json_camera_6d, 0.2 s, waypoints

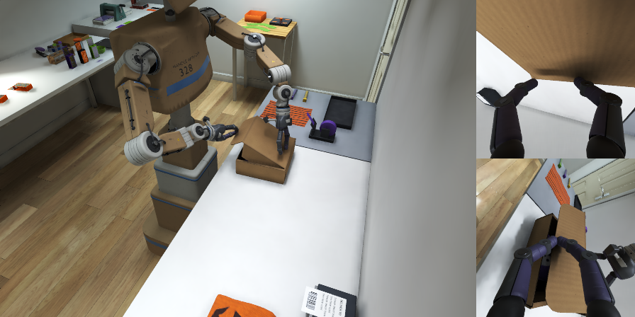R -17 -116 1383, 65 -8 75, 59 -58 -57, 0, tips 0 -4 146, 0 8 147. L 193 -41 1328, 5 96 29, 42 -28 86, 60, tips 0 39 146, 0 -38 147. Base. Camera 947, 0 -76 -64
{"right": {"position": [-0.017, -0.116, 1.383], "rotation": [-0.483, -0.811, 0.330, 0.586, -0.579, -0.568], "gripper": 0.000, "thumb": [0.000, -0.004, 0.146], "index": [0.000, 0.008, 0.147]}, "left": {"position": [0.193, -0.041, 1.328], "rotation": [-0.904, -0.075, 0.421, 0.425, -0.282, 0.860], "gripper": 0.060, "thumb": [0.000, 0.039, 0.146], "index": [0.000, -0.038, 0.147]}, "base": [0.000, 0.000, 0.000]}

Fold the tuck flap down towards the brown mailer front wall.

{"right": {"position": [-0.012, -0.112, 1.384], "rotation": [-0.480, -0.812, 0.332, 0.585, -0.579, -0.569], "gripper": 0.000, "thumb": [0.000, 0.003, 0.142], "index": [0.000, -0.004, 0.141]}, "left": {"position": [0.191, -0.040, 1.329], "rotation": [-0.906, -0.082, 0.416, 0.421, -0.280, 0.863], "gripper": 0.061, "thumb": [0.000, 0.040, 0.146], "index": [0.000, -0.038, 0.147]}, "base": [0.000, 0.000, 0.000]}
